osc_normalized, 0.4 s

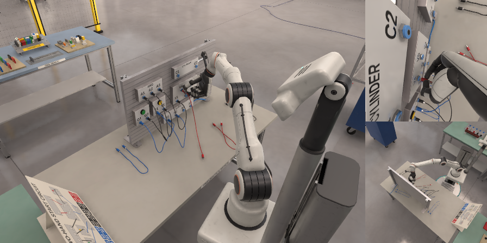R 654 -501 239, 67 60 -45, -11 -51 -85, 0, tips 23 53 155, 26 78 158, 9 64 90, -15 61 79, -31 59 72. Base. Camera -31 654 1093, 40 -67 -63, -85 -52 1

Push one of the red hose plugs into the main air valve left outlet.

[0.056, -0.012, 0.000, 0.000, 0.000, 0.000, 0.99, 0.006, -0.003, -0.006, 0.000, 0.000, 0.000, 0.000, 0.000, -0.007, 0.000, 0.000, 0.000, 0.000, 0.000, 0.000, -0.002, 0.001, -0.001]
